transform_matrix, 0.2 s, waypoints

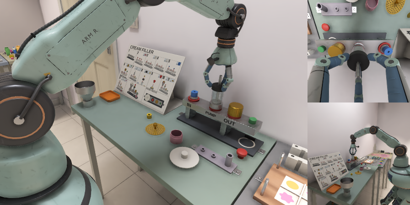R 537 -329 213, 2 0 -100, 79 61 2, 50, tips 0 -34 146, 27 16 147, -29 16 147. Base. Camera -219 -379 519, 81 35 -48, 40 -92 0
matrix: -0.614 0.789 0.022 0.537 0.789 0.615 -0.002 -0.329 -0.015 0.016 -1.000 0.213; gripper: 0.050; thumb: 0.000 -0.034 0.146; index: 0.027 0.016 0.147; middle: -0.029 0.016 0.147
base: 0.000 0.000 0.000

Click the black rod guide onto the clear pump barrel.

matrix: -0.614 0.789 0.024 0.536 0.789 0.614 -0.004 -0.328 -0.018 0.016 -1.000 0.218; gripper: 0.056; thumb: 0.000 -0.038 0.146; index: 0.031 0.018 0.147; middle: -0.033 0.018 0.147
